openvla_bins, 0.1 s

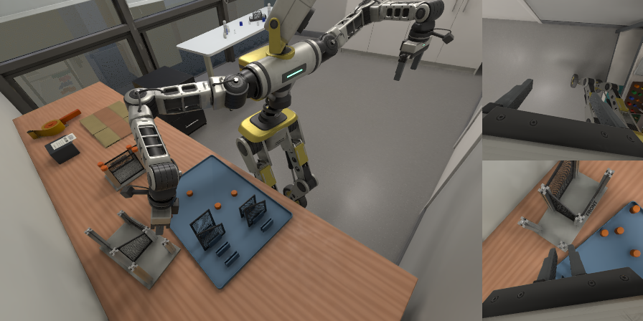R -239 194 673, -26 74 61, -23 -67 71, 22. L 659 -356 917, 14 70 70, -80 49 -34, 110. Base. Camera 1551, -13 -70 -70

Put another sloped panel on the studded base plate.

143 127 128 125 120 116 52 128 128 128 128 128 128 255 128 128 128
